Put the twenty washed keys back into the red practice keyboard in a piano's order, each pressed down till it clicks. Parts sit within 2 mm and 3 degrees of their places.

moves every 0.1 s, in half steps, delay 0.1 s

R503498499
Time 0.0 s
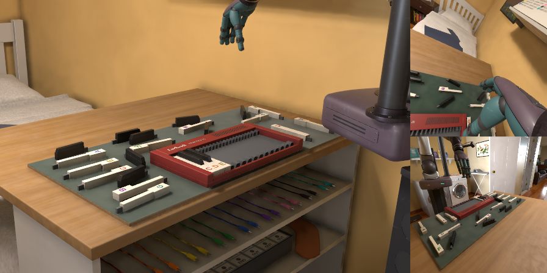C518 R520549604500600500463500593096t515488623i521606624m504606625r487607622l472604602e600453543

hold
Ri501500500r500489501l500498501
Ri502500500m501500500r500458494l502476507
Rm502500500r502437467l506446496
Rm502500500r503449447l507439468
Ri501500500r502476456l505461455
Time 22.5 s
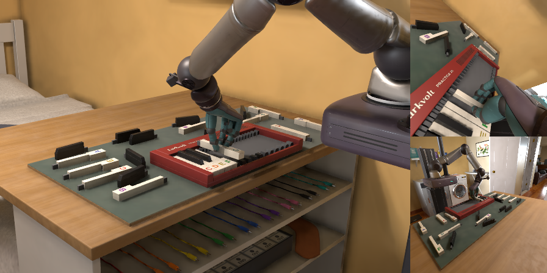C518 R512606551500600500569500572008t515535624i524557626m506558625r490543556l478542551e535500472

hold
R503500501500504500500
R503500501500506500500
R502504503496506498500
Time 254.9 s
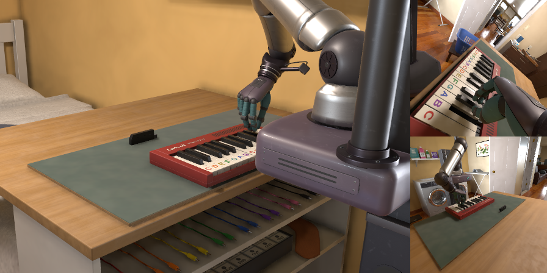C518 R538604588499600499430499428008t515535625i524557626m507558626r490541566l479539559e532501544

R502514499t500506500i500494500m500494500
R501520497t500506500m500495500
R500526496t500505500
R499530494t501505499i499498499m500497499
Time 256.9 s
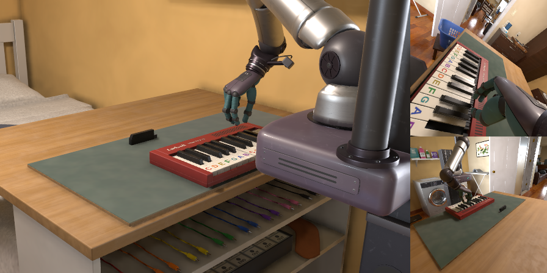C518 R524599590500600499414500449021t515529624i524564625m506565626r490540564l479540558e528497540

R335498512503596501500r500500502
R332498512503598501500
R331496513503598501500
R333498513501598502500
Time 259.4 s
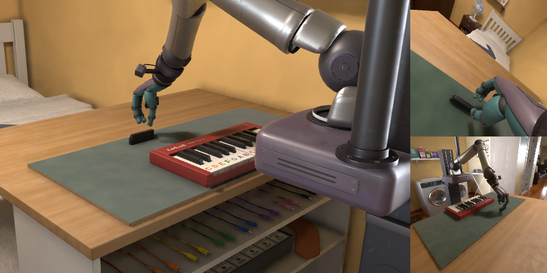C518 R459604595500600500428500570022t515528624i524565626m506565625r490540566l478540559e497500510

R500508496
R498516492
R496528489
R497534490
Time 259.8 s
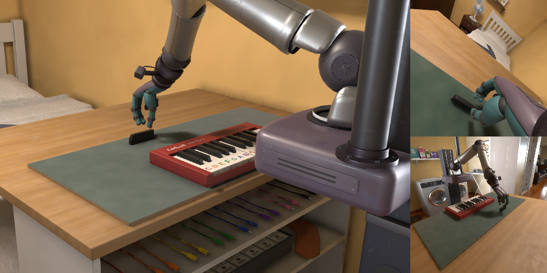C518 R459606595500600500428500570022t515528624i524565626m506565625r490540566l478540559e497500510

R499534494
R501528497t500505500i500494500m500495500
R501518497
R502510499t500505500i500494500m500495500
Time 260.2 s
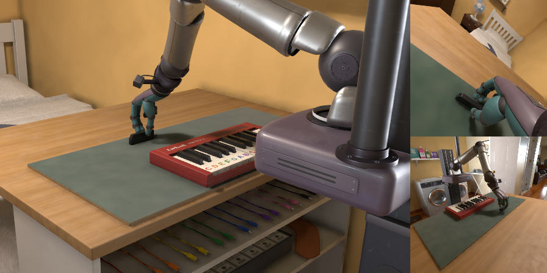C518 R458612594500600500428500570018t515530624i524563626m506563625r490540566l478540559e496503511

R502504499t500505500i500494500m500495500
Rt500504500i500494500m500495500
Rt500505500m500495500
Rt500503499i499497499m500499499
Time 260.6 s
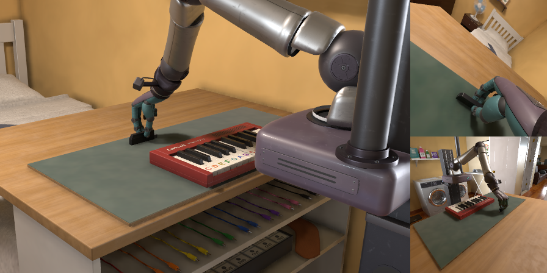C518 R458613594500600500428500570008t515534625i524557626m506558626r490540566l478540559e496504511

Rt500508497i499495498m500498498r500500499l500500499
Rt501513495i498493497m500495497r500500497l500500497
Rt501514495l501500497
Ri498493497m499494497r500500497
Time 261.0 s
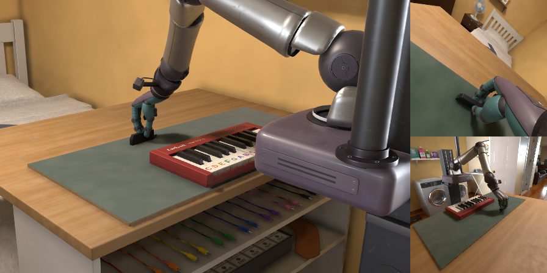C518 R458613594500600500428500570006t515535624i524556626m507558625r490540564l478540557e496504511

Rt502513496i498492497r500500497l501501498
Rl500500498
R503492501r500500497l500500498
R503480501r500500497l500500498
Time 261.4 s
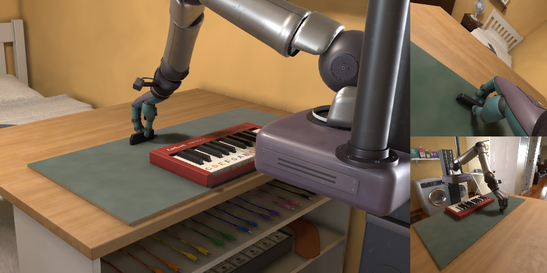C518 R458613594500600500428500570006t515536624i524556626m506557625r490540561l479540555e496504511

R504456500
R506426499500498500500m500494498r500501497l500501498
R520416498500492500500
R541424499500480500500
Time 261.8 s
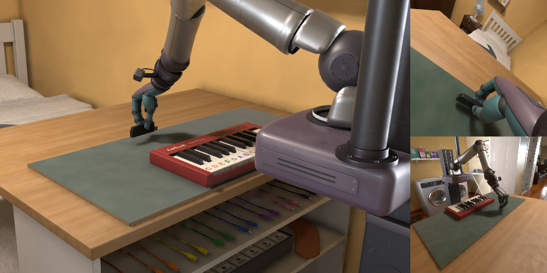C518 R459605594500600500428500569006t515536624i524556626m506557625r490540558l478541552e496500509

R573450498500462500500r499501499l500501499
R607474499500444500500
R636490498500428500500
R655496498498418501500r500502499
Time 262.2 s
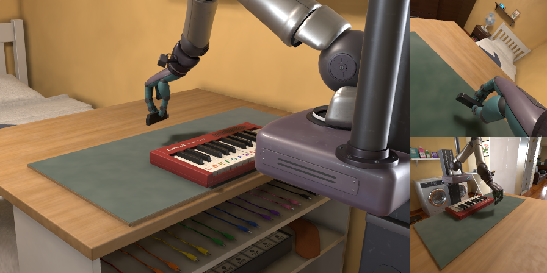C518 R471597593501600500414500551006t515536624i524556626m506557625r490541557l478542551e503491512

R664498498498412501500
R668498497498410501500
R670498496498410501500
R673500497498410501500
